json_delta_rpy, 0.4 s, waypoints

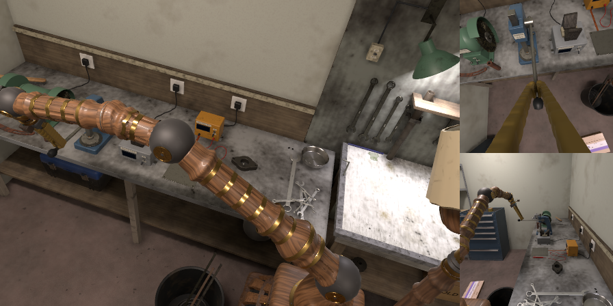R 1180 -163 241, 5 -42 -91, -100 -2 -5, 0. Camera 329 622 1227, 13 -71 -69, -95 -29 12

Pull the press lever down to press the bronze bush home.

{"arm": {"position": {"x": -0.7, "y": -0.1, "z": -24.5}, "rotation": {"roll": 0.1, "pitch": 0.7, "yaw": 0.1}}}
